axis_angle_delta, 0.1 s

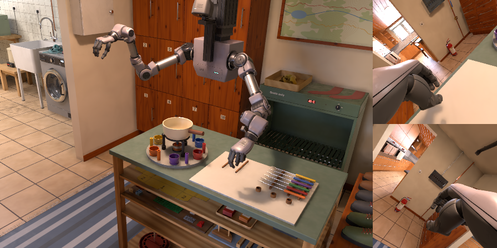R 644 -407 501, 45 -2 -89, 89 9 45, 30, tips 15 25 125, 22 69 125, 5 70 125, -11 40 66, -27 38 59. L 599 557 128, 14 -3 -99, -97 17 -14, 18, tips 15 -30 124, 22 -63 126, 5 -64 125, -11 -40 66, -27 -38 59. Base. Camera 1784 1232 931, -70 -58 -41, -65 76 3

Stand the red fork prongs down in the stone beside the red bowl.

right position: 0.0 0.1 0.0; rotation: 0.59 -0.81 -0.05 0.2; thumb: 0.0 0.0 0.0; index: 0.0 0.0 0.0; ring: 0.0 0.1 -0.1; little: 0.0 0.0 0.0
left position: 0.0 0.2 0.0; rotation: 0.80 0.58 0.15 0.1; gripper: 1.9; thumb: 0.0 0.0 0.0; index: 0.0 0.0 0.0; ring: 0.0 0.0 -0.1; little: 0.0 0.0 0.0
base: 1.0 5.3 6.2
